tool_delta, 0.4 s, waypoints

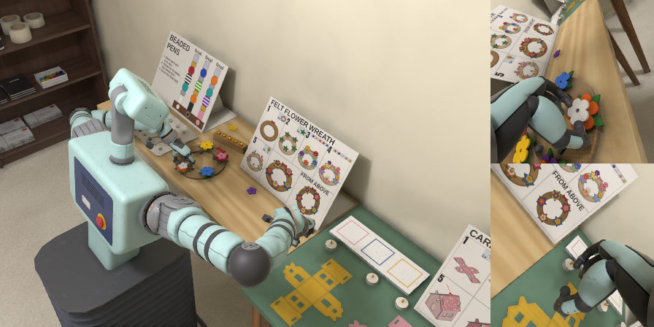R 173 1141 938, 1 100 1, 70 -1 72, 21, tips 13 16 91, 14 63 91, 5 37 62. L -234 1230 1372, 3 100 -1, -94 3 34, 16, tips 14 -18 90, 14 -57 92, 5 -37 59. Base. Camera 1253, 0 66 75, 100 0 0

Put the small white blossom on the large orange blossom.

R500500500500500500499t500500500i500500500m500500500 L500500500500500500504t500503500i500498500m500500500 B500500500
